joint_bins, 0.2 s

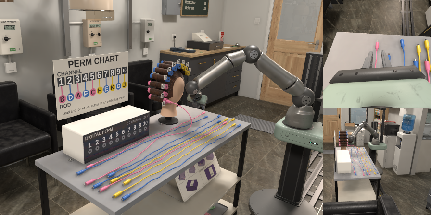R joints 58 49 9 80 -45 83 -41, 262 -512 861, -69 -12 -71, -17 99 0, 25. Torso joints 438. Base. Camera 1755 364 1429, -74 -59 -32, -63 78 4

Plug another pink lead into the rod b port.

132 128 126 135 126 120 128 57 128 128 128 128
